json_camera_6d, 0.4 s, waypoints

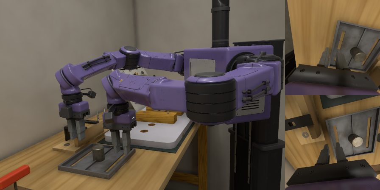R -229 144 822, 7 98 20, 91 2 -42, 24. L -66 173 747, 6 98 20, -93 -1 38, 24. Base. Camera 363, -6 -98 -20
{"right": {"position": [-0.229, 0.144, 0.822], "rotation": [0.415, -0.209, 0.885, 0.907, 0.017, -0.421], "gripper": 0.024}, "left": {"position": [-0.066, 0.173, 0.747], "rotation": [-0.370, 0.208, -0.906, -0.927, -0.015, 0.375], "gripper": 0.024}, "base": [0.000, 0.000, 0.000]}

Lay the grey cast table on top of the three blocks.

{"right": {"position": [-0.231, 0.176, 0.818], "rotation": [0.383, -0.201, 0.902, 0.922, 0.016, -0.388], "gripper": 0.024}, "left": {"position": [-0.066, 0.181, 0.749], "rotation": [-0.382, 0.206, -0.901, -0.922, -0.019, 0.387], "gripper": 0.024}, "base": [0.000, 0.000, 0.000]}
